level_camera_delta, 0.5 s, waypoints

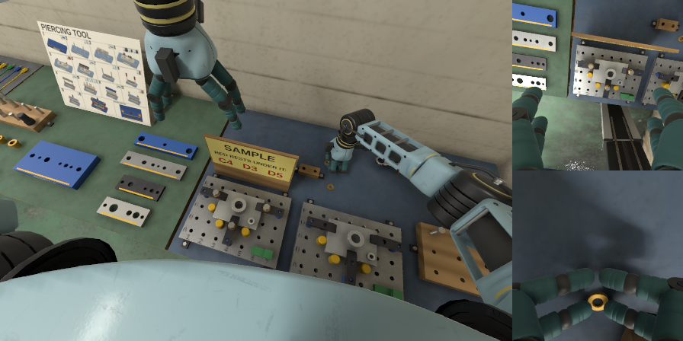R 279 657 394, 0 100 0, -3 0 -100, 3, tips 19 -10 107, 19 9 106, -19 14 109, -19 -13 109. L -95 257 260, 0 100 0, 99 0 -15, 112, tips 19 66 131, 19 -66 131, -19 -66 131, -19 66 131. Base. Camera 653, 0 87 49, 100 0 0

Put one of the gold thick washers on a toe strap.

R499487497500501500502t500500503i500502503m500496500r500504501 L500500500 B500500500
